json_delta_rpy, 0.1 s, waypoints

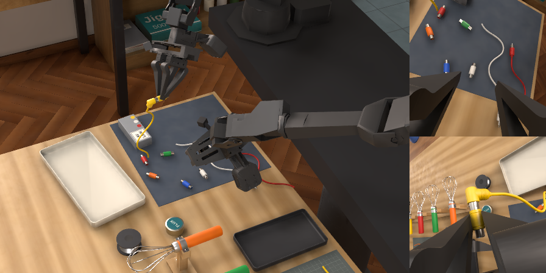R 509 -53 1021, 42 48 -77, 17 -88 -45, 10. L 422 -2 882, -2 -59 -81, -97 -17 15, 36. Camera 855 951 1876, -30 -68 -67, -93 38 3

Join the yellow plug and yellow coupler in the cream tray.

{"right": {"position": {"x": 17.5, "y": -14.3, "z": -7.7}, "rotation": {"roll": -6.7, "pitch": -3.7, "yaw": 2.2}, "grip": 0.00}, "left": {"position": {"x": -5.3, "y": -16.5, "z": -35.8}, "rotation": {"roll": 3.5, "pitch": -3.3, "yaw": -2.2}}}
